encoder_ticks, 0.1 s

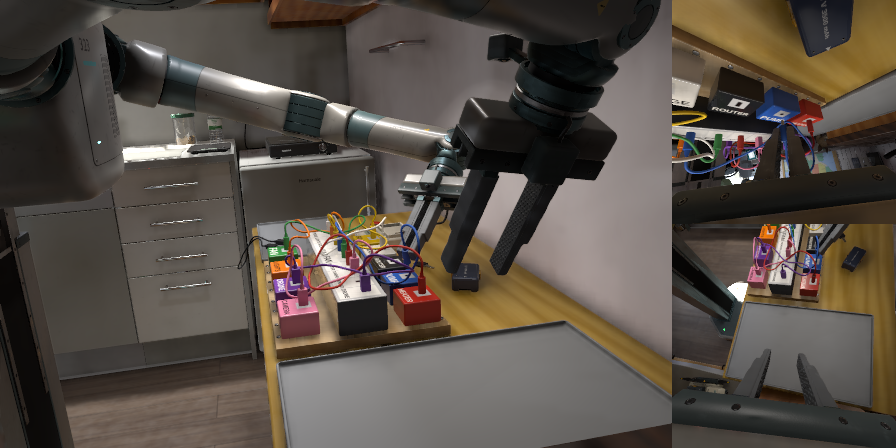R joints 101 62 -108 92 120 -80 -66, 561 -374 211, -18 39 -90, 98 4 -18, 46. L joints 71 15 -85 54 -51 88 -102, 600 -14 101, -58 -58 -58, 71 -71 0, 11. Torso joints 706. Base. Camera 334 -862 400, 16 95 -26, 98 -18 -6
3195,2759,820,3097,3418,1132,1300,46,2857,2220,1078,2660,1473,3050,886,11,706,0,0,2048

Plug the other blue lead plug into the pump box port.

3195,2759,820,3096,3419,1132,1300,46,2853,2219,1076,2658,1467,3046,879,0,706,0,0,2048
